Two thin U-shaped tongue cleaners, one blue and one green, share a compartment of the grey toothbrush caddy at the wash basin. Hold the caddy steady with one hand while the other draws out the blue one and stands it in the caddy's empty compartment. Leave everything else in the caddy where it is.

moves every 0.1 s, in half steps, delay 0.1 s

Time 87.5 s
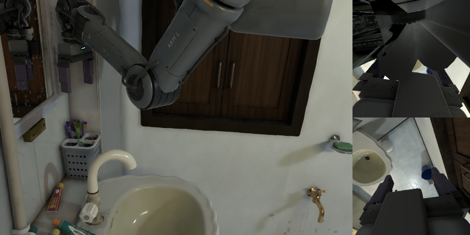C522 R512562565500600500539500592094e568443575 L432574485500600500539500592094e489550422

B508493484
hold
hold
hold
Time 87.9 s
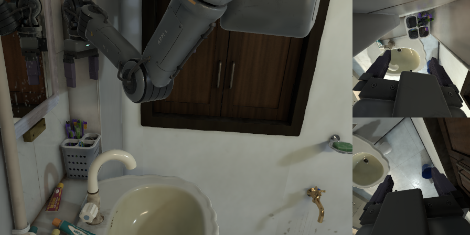C522 R515562568500600500541500591094e570443577 L432574491500600500541500591094e487550426

hold
hold
R500504500504490505460 L500504500501504503460
R500508500508476510460 L501506503498508506460
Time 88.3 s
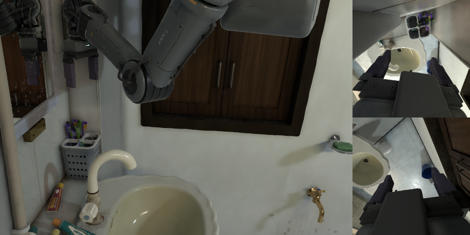C522 R515562568498600501539499592094e571443577 L432574491499600501542500591094e488551426

R500510500515464514460 L502510501497514508460
R499512502519456519500 L501514503499518509460
R500500500500500500460 L500500500500500500460
R500494500492520490464 L501492498501492496460
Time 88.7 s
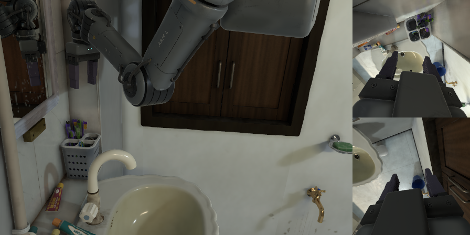C522 R515564568491599507522496597054e575445578 L433576491496600499548503588047e488551425

L494492501501496498467
hold
hold
R499500502502500501500 L499500502501500503500
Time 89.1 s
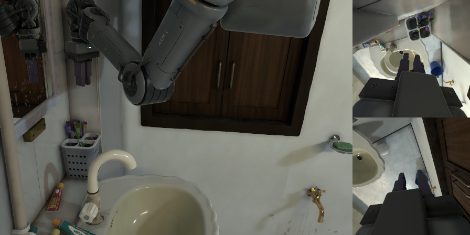C522 R514564568493600506525496597028e573444578 L432575491496600500547502588014e488551425

R500504500504490505500 L502506504506500506500
R502510497508478510500 L503514507512500510500
R502516497514464516500 L505524508512500510500
R502520497517454518500e543524507 L505530508509500508500
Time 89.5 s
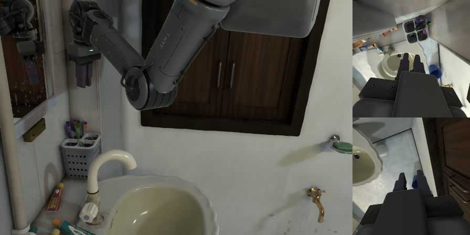C522 R515566568484598510510491599028e578447579 L433578492490599506547499588014e490554422

R500526493519450519500e547532509 L505532510508500505500
R499532487519450522500e551542509 L505530510507500504500
R495538482519450522500e548550510 L506532509505500503500
R489540476520450520500e541556510 L505532508503502502500
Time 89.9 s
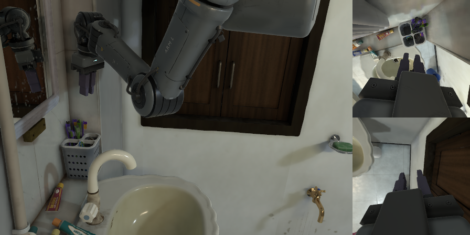C522 R514573566464592514475476594028e588456581 L434585495486598511547496588014e494556419

R482544469519450522500e537566510 L503532507501506503500
R476546463519448522500 L503532507499510504500
R468546458520448520500 L504532505498514506500
R459546452519448522500 L502532504497520505500
